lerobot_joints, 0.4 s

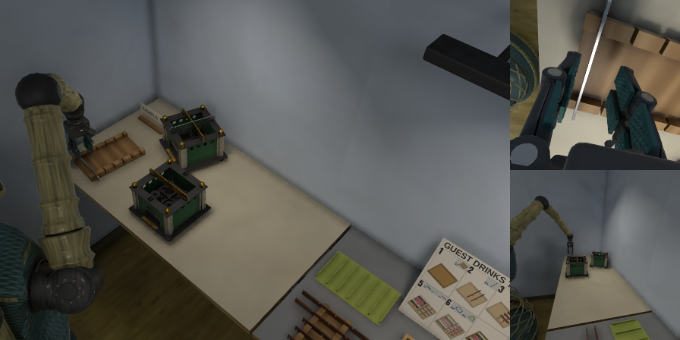R joints 136 -13 5 92 8 -44 -35, 800 -56 874, 0 0 -100, 67 -74 0, 40. Torso joints 536. Base. Camera -675 -595 2332, 69 -7 -72, -2 -100 8
{"j1.pos": 136.5, "j2.pos": -12.8, "j3.pos": 5.2, "j4.pos": 91.6, "j5.pos": 8.2, "j6.pos": -44.2, "j7.pos": -35.2, "grip.pos": 36, "t1.pos": 536.1, "forward.pos": 0.0, "left.pos": 0.0, "turn_left.pos": 0.0}

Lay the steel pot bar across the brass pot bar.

{"j1.pos": 136.3, "j2.pos": -12.8, "j3.pos": 5.2, "j4.pos": 94.3, "j5.pos": 8.0, "j6.pos": -41.0, "j7.pos": -35.3, "grip.pos": 20, "t1.pos": 536.0, "forward.pos": 0.1, "left.pos": -0.1, "turn_left.pos": 0.0}
